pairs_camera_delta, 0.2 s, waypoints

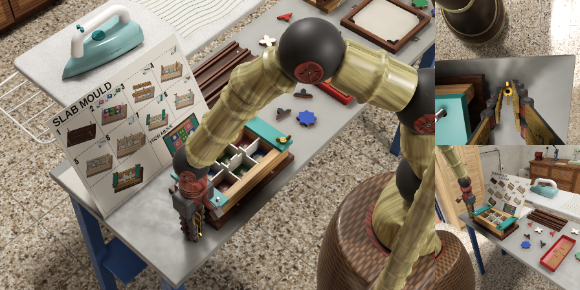R -56 210 1553, 0 63 78, -68 57 -46, 15. Base. Camera 2207, 0 -62 -78

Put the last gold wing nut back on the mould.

position x=-1 y=-12 z=-15 rotation rx=-0.1 ry=+0.5 rz=+0.4 grip=-15 | base forward=+0 left=+0 turn_left=+0.0
